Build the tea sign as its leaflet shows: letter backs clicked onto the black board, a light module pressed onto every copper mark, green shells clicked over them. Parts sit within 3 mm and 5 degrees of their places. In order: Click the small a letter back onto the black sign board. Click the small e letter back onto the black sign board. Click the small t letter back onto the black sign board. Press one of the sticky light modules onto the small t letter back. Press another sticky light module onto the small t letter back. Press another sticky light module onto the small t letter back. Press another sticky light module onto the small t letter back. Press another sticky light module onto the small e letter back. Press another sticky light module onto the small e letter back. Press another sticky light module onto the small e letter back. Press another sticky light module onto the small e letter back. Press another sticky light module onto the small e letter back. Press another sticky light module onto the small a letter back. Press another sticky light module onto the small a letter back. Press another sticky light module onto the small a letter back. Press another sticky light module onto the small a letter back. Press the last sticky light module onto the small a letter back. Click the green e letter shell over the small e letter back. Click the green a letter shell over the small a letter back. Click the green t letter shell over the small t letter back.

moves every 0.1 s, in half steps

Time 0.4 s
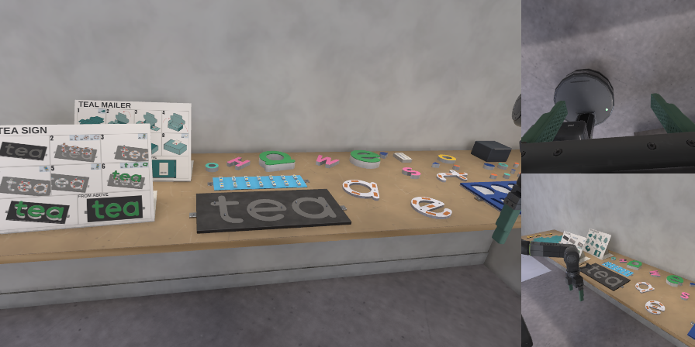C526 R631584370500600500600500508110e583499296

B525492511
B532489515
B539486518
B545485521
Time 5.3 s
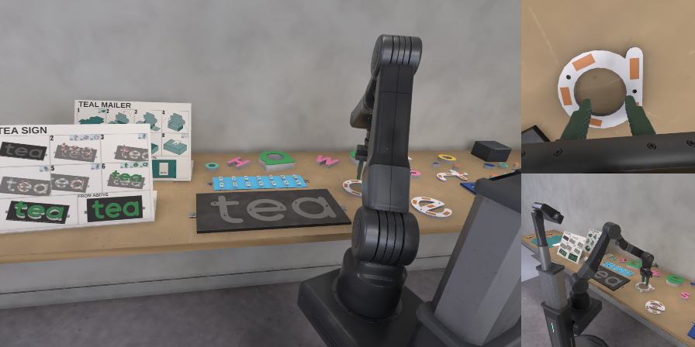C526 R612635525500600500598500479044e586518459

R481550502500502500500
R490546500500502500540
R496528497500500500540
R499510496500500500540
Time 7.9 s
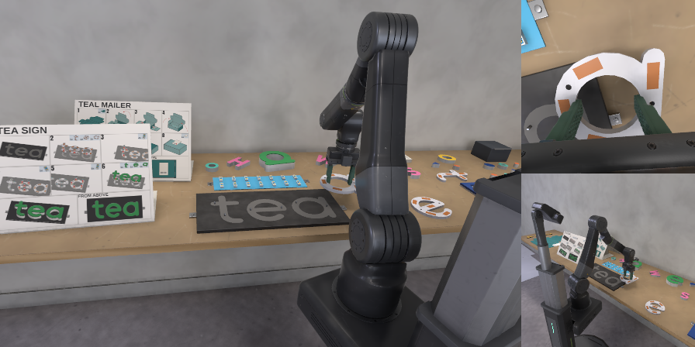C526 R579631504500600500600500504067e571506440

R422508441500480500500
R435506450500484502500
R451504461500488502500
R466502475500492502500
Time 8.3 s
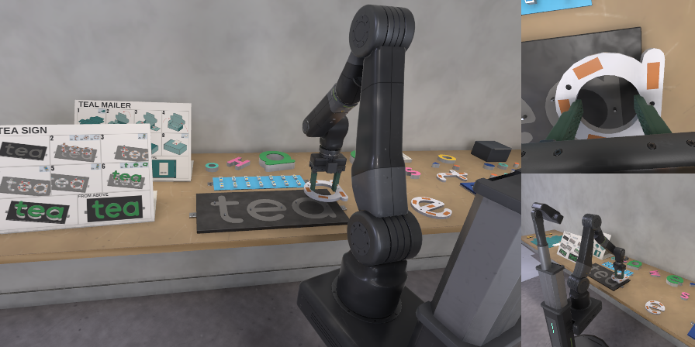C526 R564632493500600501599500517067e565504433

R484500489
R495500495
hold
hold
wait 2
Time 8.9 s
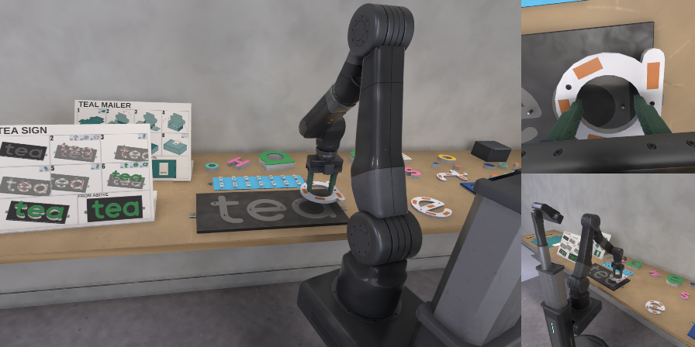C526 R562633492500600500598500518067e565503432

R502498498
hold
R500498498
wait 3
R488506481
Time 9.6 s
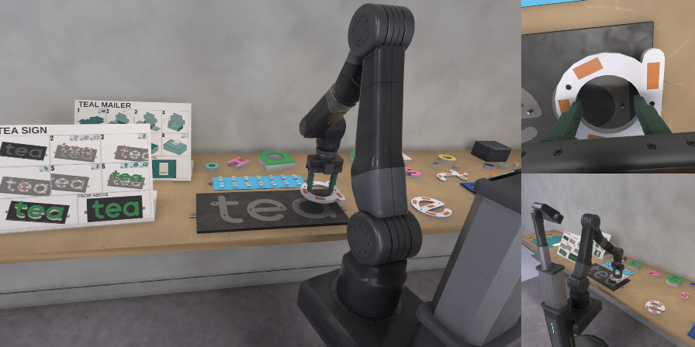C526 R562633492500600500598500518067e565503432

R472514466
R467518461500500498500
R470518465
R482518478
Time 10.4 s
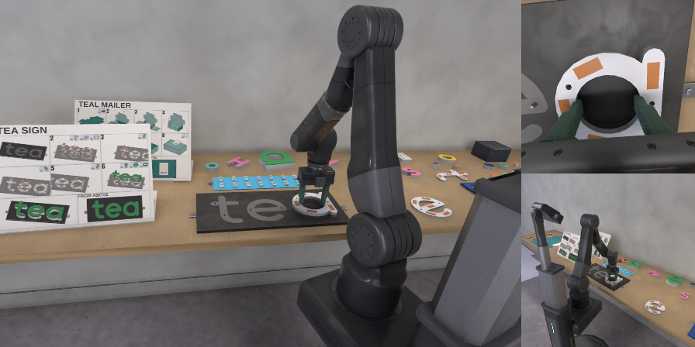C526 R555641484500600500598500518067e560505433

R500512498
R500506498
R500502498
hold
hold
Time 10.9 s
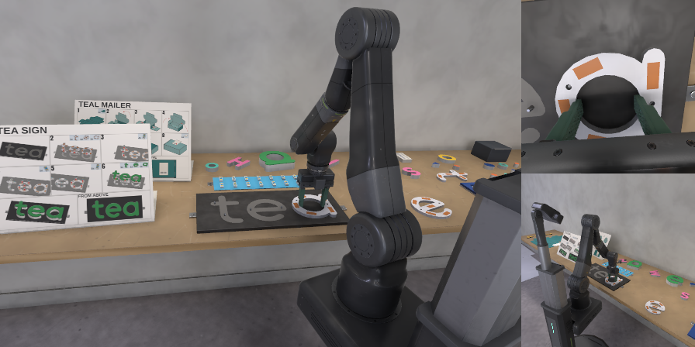C526 R555642484500600500598500518067e559505435

R500506498500500500500
R500514498
R500520498
R500526498
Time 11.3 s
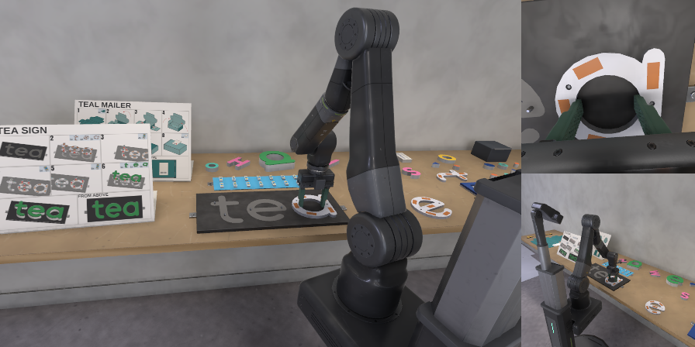C526 R555643484500600500598500519067e559506436

R500526498
hold
hold
R500518498
R500510498
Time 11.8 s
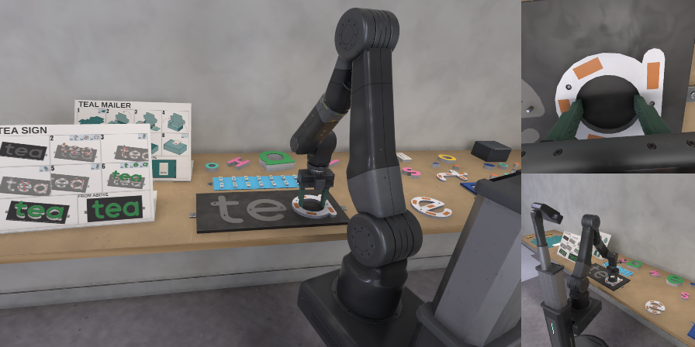C526 R555643484500600500598500519067e559506436

R500504498
R500498498
R500496498
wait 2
R500496498500500500490
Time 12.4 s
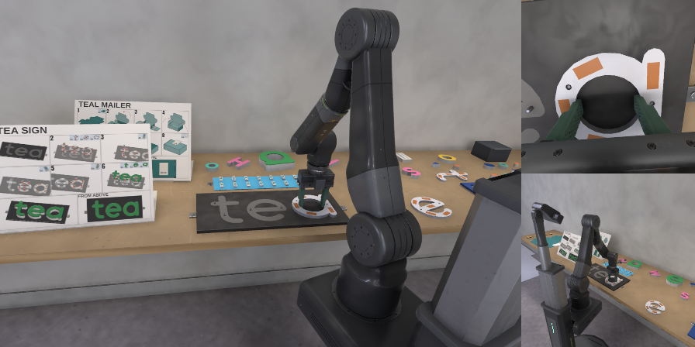C526 R555643484500600500598500519067e559506435

R500496498500500500490
R500496498500500500490
hold
R500496498500500500490
R500498498500500500487
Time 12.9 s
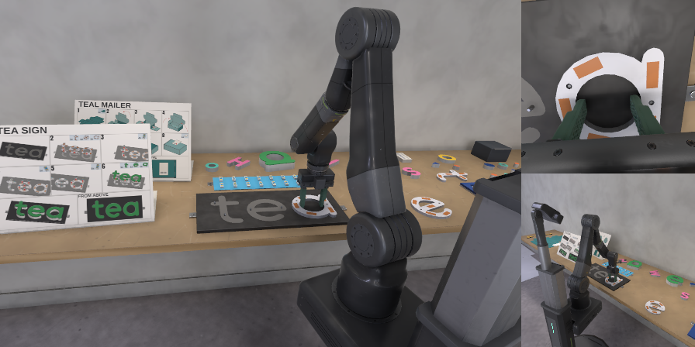C526 R555642484500600500598500519057e559505435

hold
R500500498
hold
hold
hold
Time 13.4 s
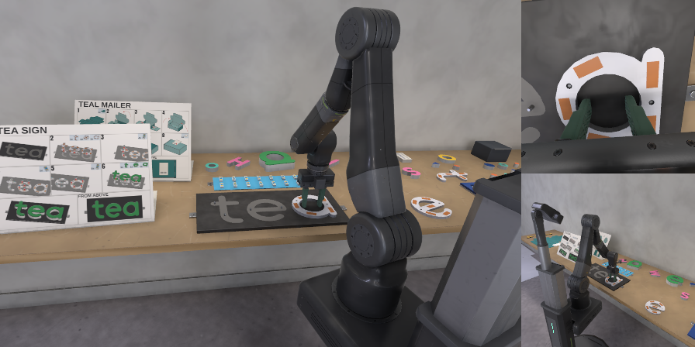C526 R555642484500600500598500519044e559505435

hold
R500482498
R504464499500502500500
R526452501500508500500
R554450505500516500500
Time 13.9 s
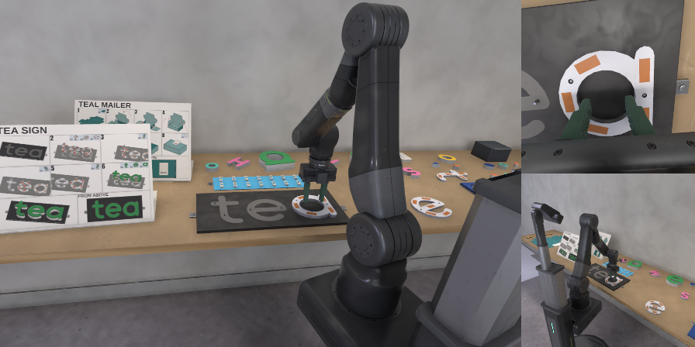C526 R557636484500600500599500516044e563503429

R586466509500528500500
R607488514500536500500
R619500516500538500500
R621502517500538498500
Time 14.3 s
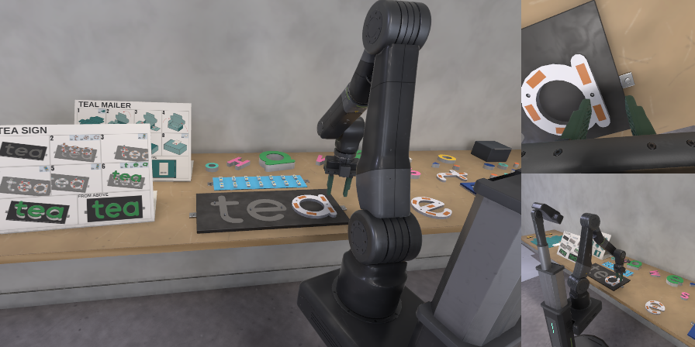C526 R575631486499600500600501496044e572502428

R622502515500538498500
R620504514500540498500
R622504515500540498500
R622504515500538498500
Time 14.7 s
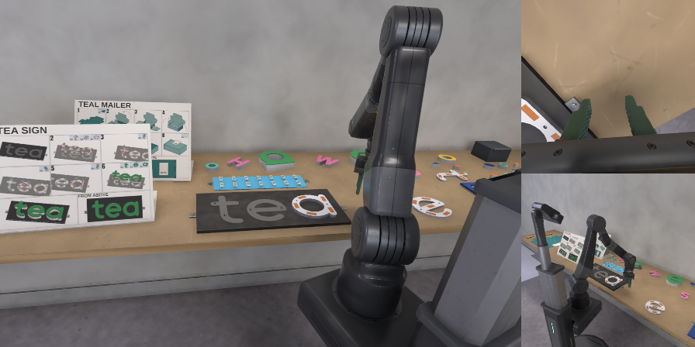C526 R605632490499600500593501463044e582504434

R622504515500538498500
R619504516500540498500
R619504516500540498500
R620504514498538498500
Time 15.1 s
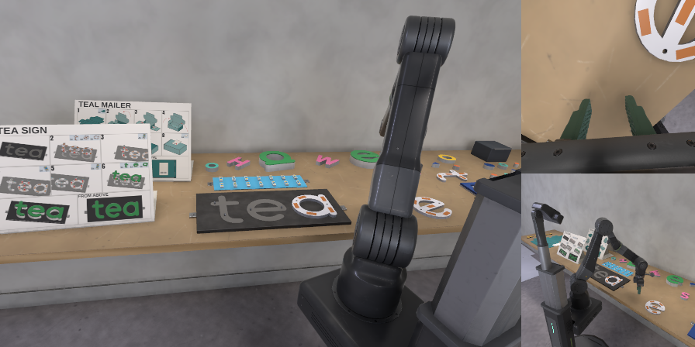C526 R631633494499600500579501438044e594508441

R620504514498538498500
R617502516500538498500
R605502513500534498500
R590502510500530500500
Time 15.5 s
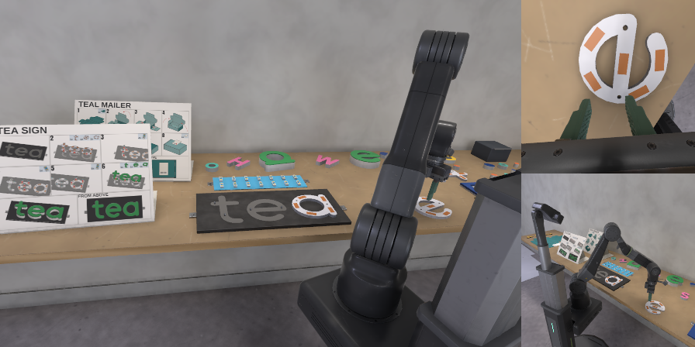C526 R656633497500600500559500419044e607514446

R568502508500522500500
R546500505500516498500
R520498502
R504498499
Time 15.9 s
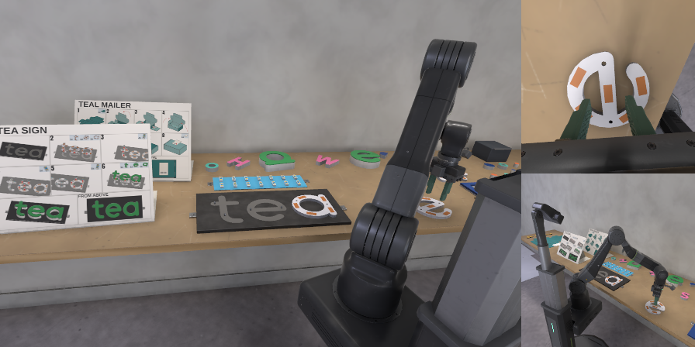C526 R667634498500600500548500412044e614518449

hold
hold
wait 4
R495522497
R493546496500502500500
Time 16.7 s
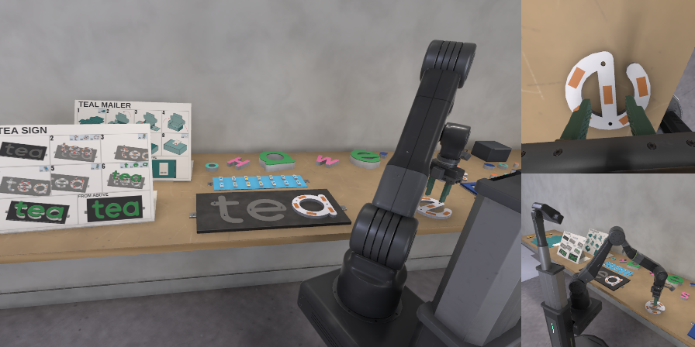C526 R666637498500600500548500412044e614518449

R495554497
R496544497502502500460
R496528497502500500460
R498512498500500500460
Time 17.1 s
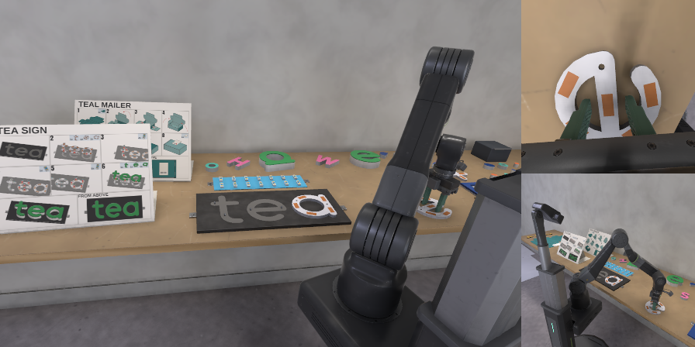C526 R666646498500600500547500412044e616522453

hold
hold
R498498500500500500471
hold
hold
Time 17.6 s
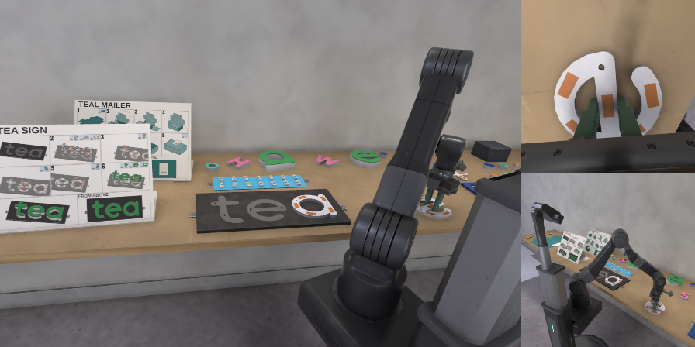C526 R666646498500600500547500412023e617522454

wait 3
R500486498
R498470498
R493442496
R483420494
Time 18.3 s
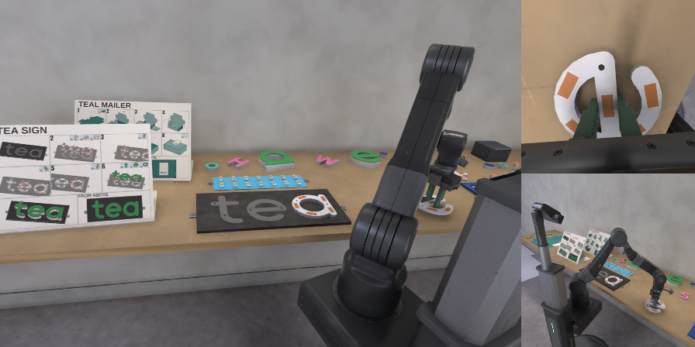C526 R665640498500600500547500412023e614519451

R452424484500504500500
R418442473500506500500
R395468466500506500500
R387488463500506500500
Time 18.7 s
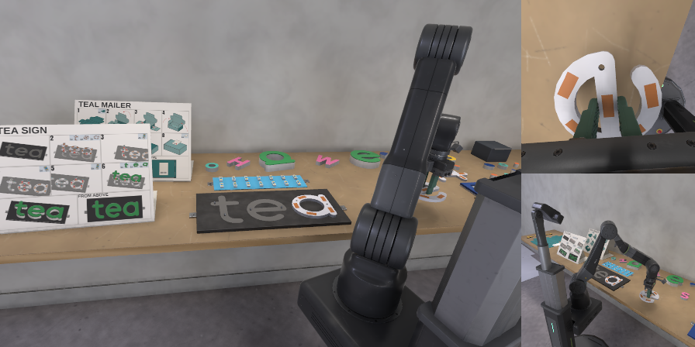C526 R650627493500600500544500410023e602509440

R383498462500506500500
R381500463500508500500
R381500461500508502500
R383498462500508502500
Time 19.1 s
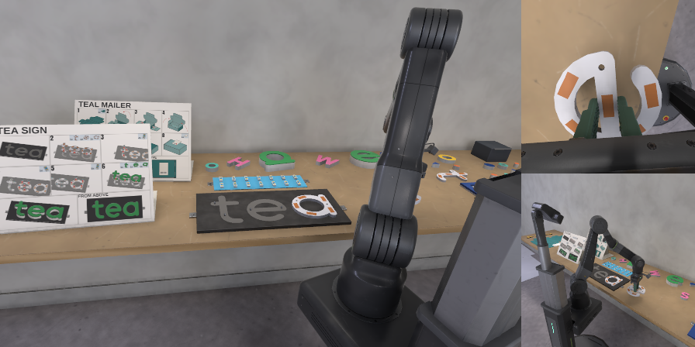C526 R625627485501600500539500408023e589503430

R383498462500506502500
R381500463500506500500
R381500463500508500500
R381498461500508502500
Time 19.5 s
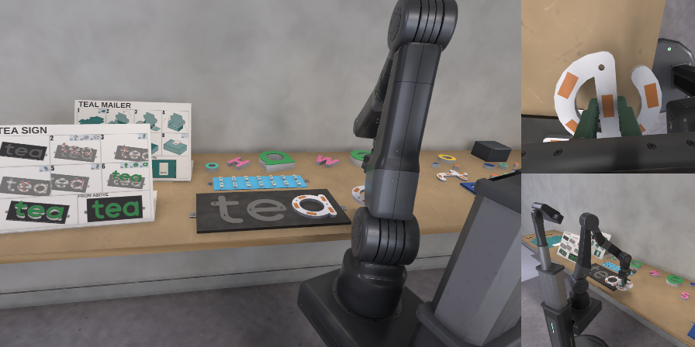C526 R599627477501600500534500406023e579499420

R383498462500506502500
R383500464500506502500
R381500463500508502500
R381500463500508502500
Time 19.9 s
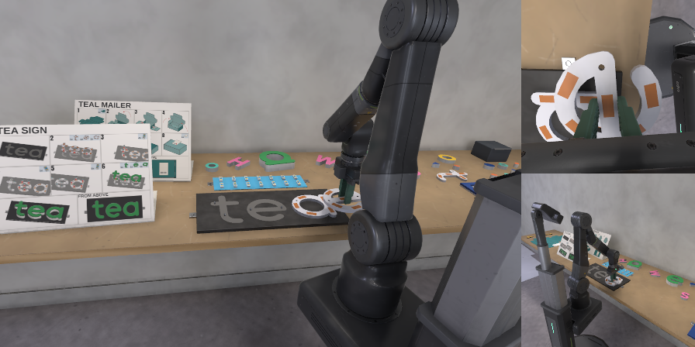C526 R577627470501600500530500404023e573497411

R383502464500508502500
R383506464500506502500
R381510465500506502500
R382512466500508502500
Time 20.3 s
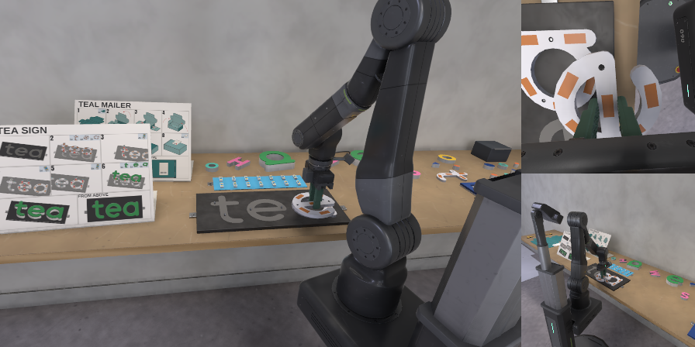C526 R549629461501600500524500403023e567497408

R392516470500508502500
R404516472500506502500
R427516479
R452512486500502502500
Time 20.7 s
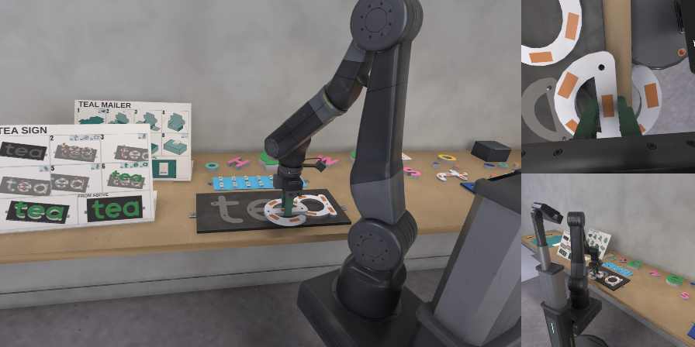C526 R529632455501600500520500402023e558499410

R475506495
hold
hold
hold
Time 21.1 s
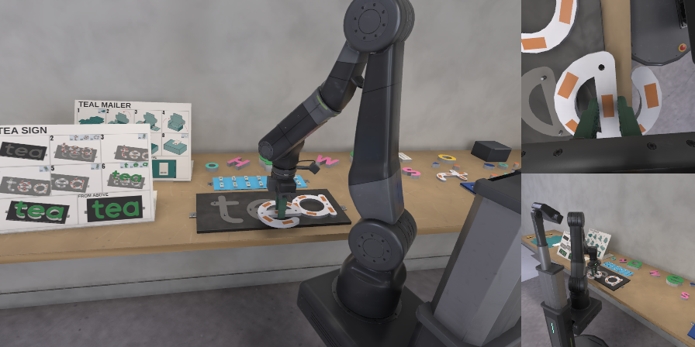C526 R526633454500600500519500402023e556499410

hold
hold
R504500501
hold
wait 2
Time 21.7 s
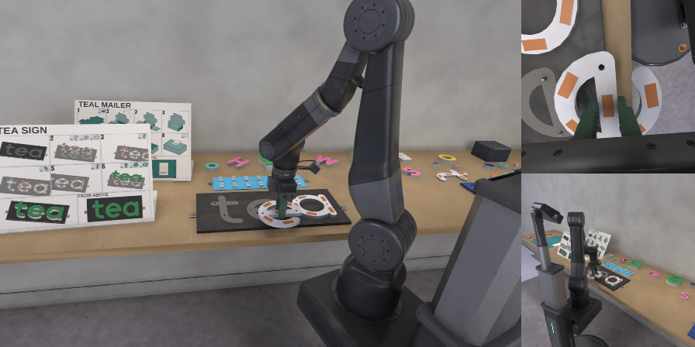C526 R526633454500600500519500402023e556499410

R491502525
R479508551
R471512574
R467514581
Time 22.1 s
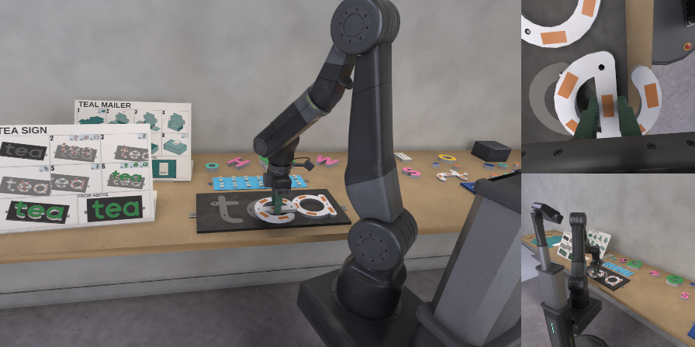C526 R523634462500600500519500402023e551502417

R471512574
R476510558
R487514532
R496518509
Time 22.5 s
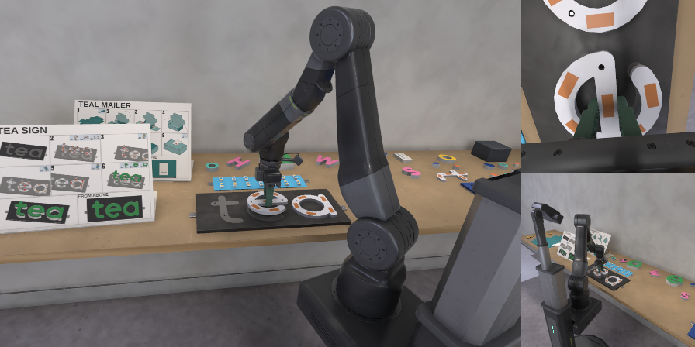C526 R517638477500600499519499402023e544506427

R502518498
R503516496
R502516498
R500514498
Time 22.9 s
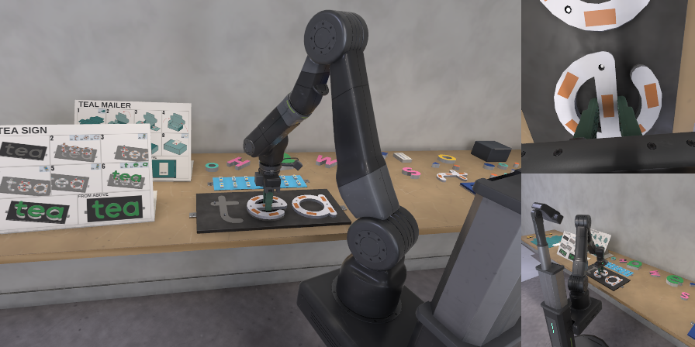C526 R517641476500600500519500402023e542508429

hold
hold
hold
R502508500
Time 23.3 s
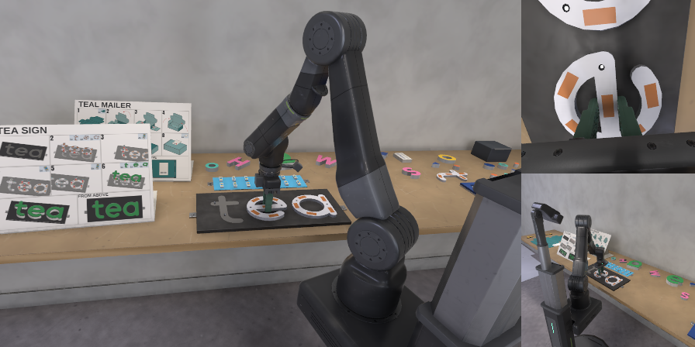C526 R517643476500600500519500402023e542508430

R502514500
R502520500
R502526500
hold
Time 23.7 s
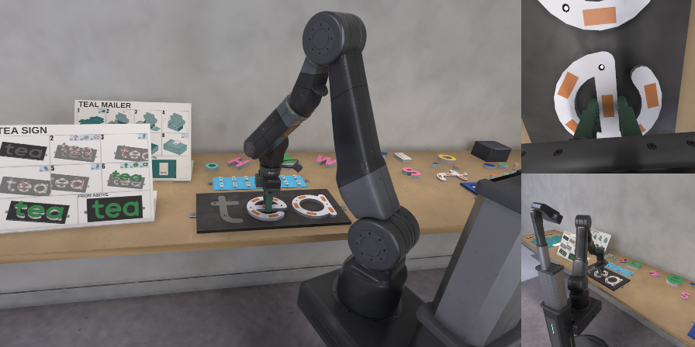C526 R517643476499600500519500402023e541508430

R502526500
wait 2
R500518500
R500510500
R502504500
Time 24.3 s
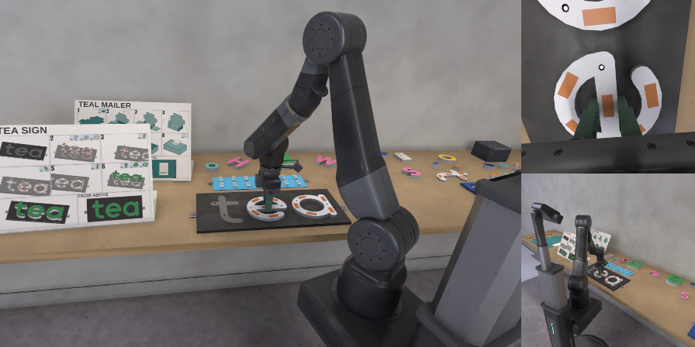C526 R517643476499600500519500402023e541508430

R502496500
hold
hold
R500496500500500498521
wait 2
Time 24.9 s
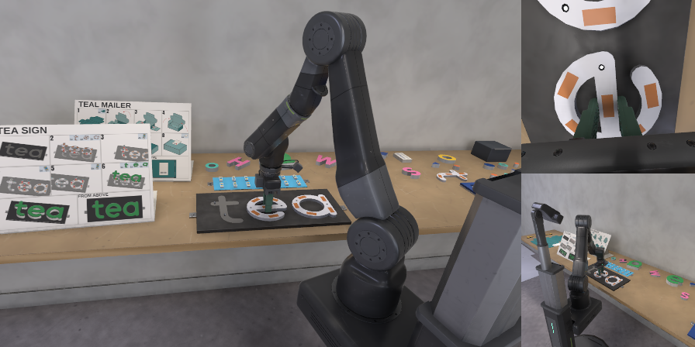C526 R517643476499600500519500402023e542508430

hold
hold
hold
hold
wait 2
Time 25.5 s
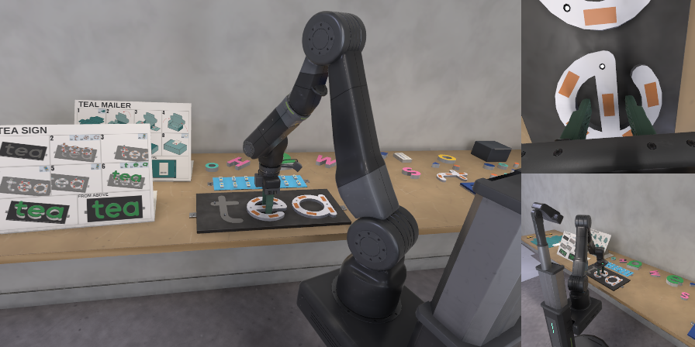C526 R517642476500600500519500402044e541508429

R502482498
R506464501
R524450513
R549446528
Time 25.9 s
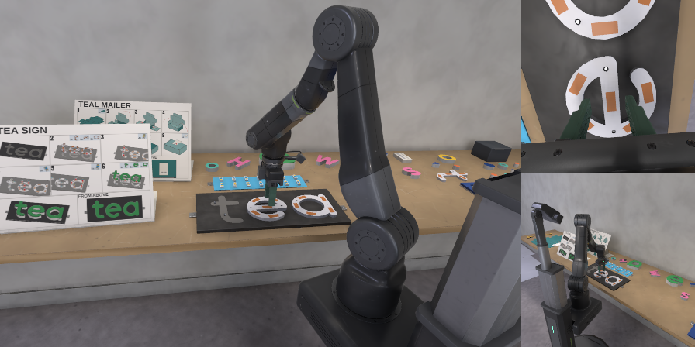C526 R520634479500600500519500402044e546506426

R577462542
R597484555
R608496561
R610500563
